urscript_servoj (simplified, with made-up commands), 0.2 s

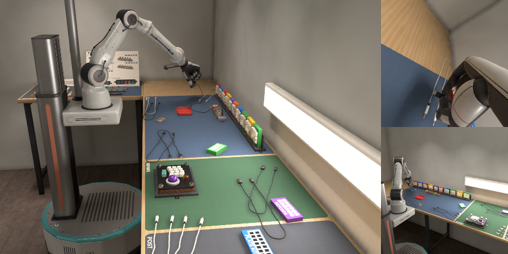R joints -34 32 96 51 9 -91, 664 428 100, 37 -7 -93, 41 91 9, 0, tips 24 51 156, 26 76 156, 9 63 90, -14 61 80, -32 60 73. Torso joints 498. Base. Camera 351 -1863 659, 12 93 -35, 99 -12 1
servoj([-0.5893, 0.5662, 1.6832, 0.8859, 0.1516, -1.5823])
rq_move(255)
set_thumb([0.024, 0.051, 0.156])
set_index([0.026, 0.076, 0.156])
set_middle([0.009, 0.063, 0.090])
set_ring([-0.014, 0.061, 0.080])
set_little([-0.032, 0.060, 0.073])
set_torso([0.498])
set_base([0.000, 0.000, 0.0000])

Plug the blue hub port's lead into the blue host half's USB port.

servoj([-0.6137, 0.5677, 1.6872, 0.8599, -0.0058, -1.5525])
rq_move(254)
set_thumb([0.030, 0.078, 0.139])
set_index([0.030, 0.058, 0.146])
set_ring([-0.014, 0.061, 0.081])
set_little([-0.031, 0.059, 0.074])
